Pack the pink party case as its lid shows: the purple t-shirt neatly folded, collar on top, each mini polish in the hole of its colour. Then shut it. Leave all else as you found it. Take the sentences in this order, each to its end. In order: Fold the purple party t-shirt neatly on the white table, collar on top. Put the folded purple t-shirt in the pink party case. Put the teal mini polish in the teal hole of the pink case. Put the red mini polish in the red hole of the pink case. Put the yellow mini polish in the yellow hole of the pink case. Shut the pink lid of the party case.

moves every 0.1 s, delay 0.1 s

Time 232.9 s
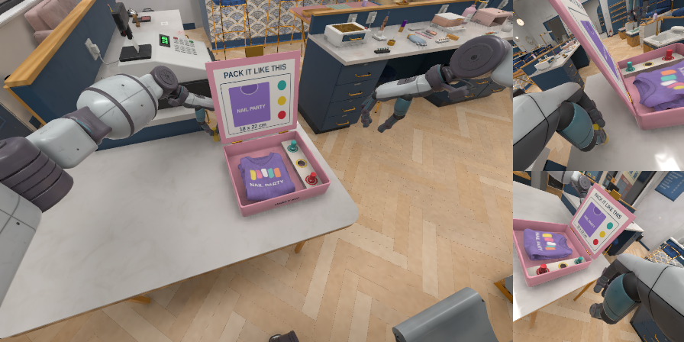C551 R595600381500600500423500564025t521535654i530581655m506581654e669534268 L453633409515598486416505446009t522459653i530434654m506426655e393568299 E480552

L476496490500497500500
L478495489499496500500
L479494488499496500500e478495485
L481495487500496500500e477495484
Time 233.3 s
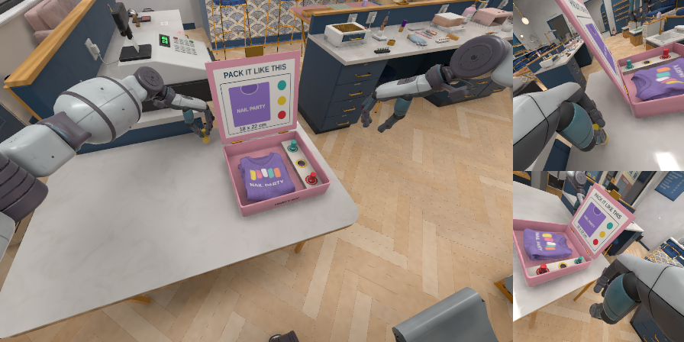C551 R595600381500600500423500564025t521535654i530581655m506581654e669534268 L443631405516598486419505442009t522459653i530434654m506426655e384567293 E480552

L483495486500496499500e477496483
L484496486500496499500
L485495487500496500500
L487495488500497500500
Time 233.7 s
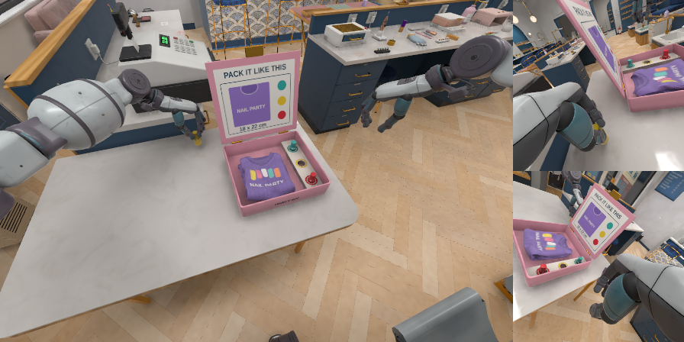C551 R595600381500600500423500564025t521535654i530581655m506581654e670534268 L436629399517598487422505437009t522459653i530434654m506426655e375566286 E480552

L489495489499498500500
L491496490499498500500
hold
L498500498
